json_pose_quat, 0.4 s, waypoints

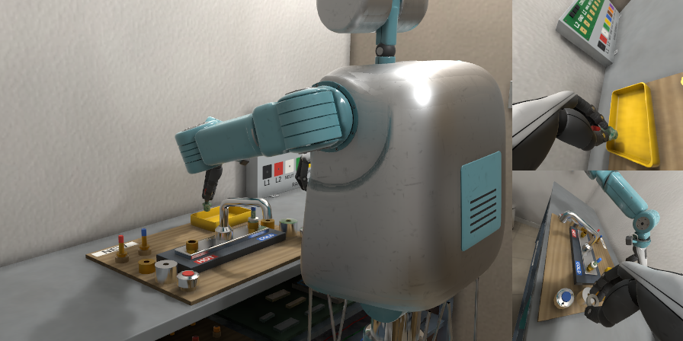R 347 -199 136, 0 0 -100, 70 72 0, 18, tips 15 30 124, 24 64 125, 6 63 125. L 615 -74 95, 19 13 -97, -68 73 -4, 2, tips 16 -38 124, 24 -54 125, 6 -57 125. Base. Camera -545 1053 546, 64 -73 -23, -75 -66 0
{"right": {"position": [0.347, -0.199, 0.136], "rotation": [0.001, -0.377, -0.926, 0.002], "gripper": 0.018, "thumb": [0.015, 0.030, 0.124], "index": [0.024, 0.064, 0.125], "middle": [0.006, 0.063, 0.125]}, "left": {"position": [0.615, -0.074, 0.095], "rotation": [0.111, -0.367, 0.923, 0.025], "gripper": 0.002, "thumb": [0.016, -0.038, 0.124], "index": [0.024, -0.054, 0.125], "middle": [0.006, -0.057, 0.125]}, "base": [0.000, 0.000, 0.000]}

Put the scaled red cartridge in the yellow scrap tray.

{"right": {"position": [0.347, -0.198, 0.137], "gripper": 0.003, "thumb": [0.015, 0.037, 0.122], "index": [0.024, 0.061, 0.124], "middle": [0.006, 0.061, 0.124]}, "left": {"position": [0.615, -0.074, 0.087], "rotation": [0.113, -0.371, 0.922, 0.023], "gripper": 0.000, "thumb": [0.016, -0.045, 0.122], "index": [0.023, -0.051, 0.124], "middle": [0.006, -0.053, 0.123]}}
